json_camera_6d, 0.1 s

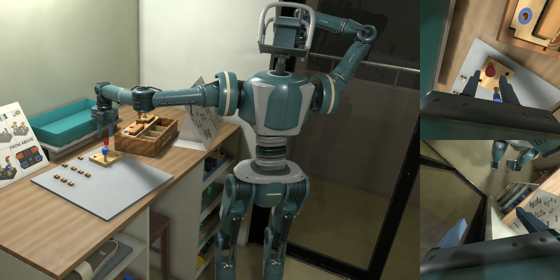R 402 -387 1800, -8 90 43, -88 14 -46, 110. L -479 -32 1721, -8 90 43, 97 17 -19, 42. Base. Camera 869, 7 -90 -43
{"right": {"position": [0.402, -0.387, 1.800], "rotation": [0.472, 0.413, -0.779, -0.878, 0.143, -0.456], "gripper": 0.110}, "left": {"position": [-0.479, -0.032, 1.721], "rotation": [0.247, -0.399, 0.883, 0.966, 0.175, -0.191], "gripper": 0.042}, "base": [0.000, 0.000, 0.000]}

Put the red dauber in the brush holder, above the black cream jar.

{"right": {"position": [0.401, -0.387, 1.800], "rotation": [0.472, 0.413, -0.779, -0.878, 0.143, -0.456], "gripper": 0.110}, "left": {"position": [-0.479, -0.027, 1.724], "rotation": [0.246, -0.398, 0.884, 0.966, 0.175, -0.190], "gripper": 0.042}, "base": [0.000, 0.000, 0.000]}
